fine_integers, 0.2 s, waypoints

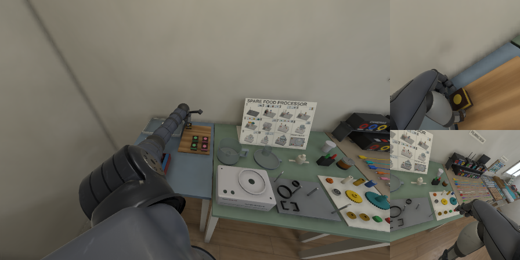R 542 -154 352, 0 0 -100, 100 0 0, 96, tips 15 -12 123, 21 106 124, 4 106 125, -13 107 122, -28 104 102. L 508 716 45, 0 0 -100, -64 -77 0, 28, tips 15 -18 124, 15 -77 125, 7 -44 74, -10 -41 66, -21 -39 60. Base. Head 54 41. Camera 100 68 659, 44 61 -66, 81 -59 0
54169,-15446,35196,-22212,-22213,7,9600,1493,-1206,12305,2112,10565,12424,394,10633,12532,-1255,10668,12163,-2816,10435,10223,50799,71562,4476,29544,-10588,-5,2770,1473,-1759,12431,1469,-7655,12492,657,-4401,7374,-966,-4068,6558,-2139,-3884,5992,0,0,0,9456,7222

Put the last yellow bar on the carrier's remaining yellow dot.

54181,-15436,35231,-22212,-22214,7,9600,1492,-1200,12307,2112,10562,12425,393,10631,12533,-1256,10666,12164,-2816,10434,10224,50799,71562,4076,29555,-10605,12,2718,1482,-1745,12432,1474,-7580,12492,658,-4357,7334,-968,-4071,6556,-2120,-3879,5999,-1,4,-3,9313,7221
